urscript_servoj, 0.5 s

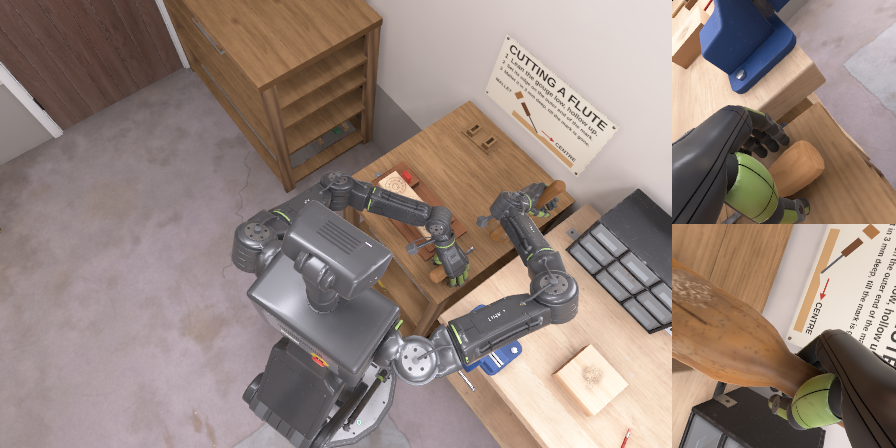R joints 102 34 -122 86 40 -61 24, 654 -304 1024, 29 -77 -57, 87 46 -19, 1, tips 15 37 125, 21 53 126, 4 53 125, -13 52 122, -28 57 109. L joints 64 0 -85 75 83 -61 -41, 387 -159 874, 5 7 -100, 34 94 8, 61, tips 15 -8 124, 21 -84 126, 4 -85 126, -13 -84 122, -28 -87 109. Torso joints 479. Base. Camera -173 -203 2278, 33 26 -91, 59 -81 -2
servoj([1.7848, 0.6001, -2.1375, 1.4928, 0.7019, -1.0581, 0.4175]) # right
rq_move(252) # right
set_thumb([0.015, 0.037, 0.125]) # right
set_index([0.021, 0.053, 0.126]) # right
set_middle([0.004, 0.053, 0.125]) # right
set_ring([-0.013, 0.052, 0.122]) # right
set_little([-0.028, 0.057, 0.109]) # right
servoj([1.1207, -0.0028, -1.4875, 1.3054, 1.4514, -1.0686, -0.7221]) # left
rq_move(93) # left
set_thumb([0.015, -0.008, 0.124]) # left
set_index([0.021, -0.084, 0.126]) # left
set_middle([0.004, -0.085, 0.126]) # left
set_ring([-0.013, -0.084, 0.122]) # left
set_little([-0.028, -0.087, 0.109]) # left
set_torso([0.479])
set_base([0.000, 0.000, 0.0000])

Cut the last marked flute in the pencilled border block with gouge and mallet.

servoj([1.7845, 0.5999, -2.1375, 1.4914, 0.7025, -1.0575, 0.4171]) # right
rq_move(254) # right
set_thumb([0.023, 0.084, 0.093]) # right
set_index([0.019, 0.026, 0.109]) # right
set_middle([0.005, 0.042, 0.118]) # right
set_ring([-0.013, 0.049, 0.122]) # right
set_little([-0.028, 0.051, 0.109]) # right
servoj([1.0784, 0.0549, -1.4483, 1.3522, 1.4721, -1.0093, -0.7910]) # left
rq_move(94) # left
set_ring([-0.012, -0.085, 0.122]) # left
set_base([0.000, 0.000, -0.0003])
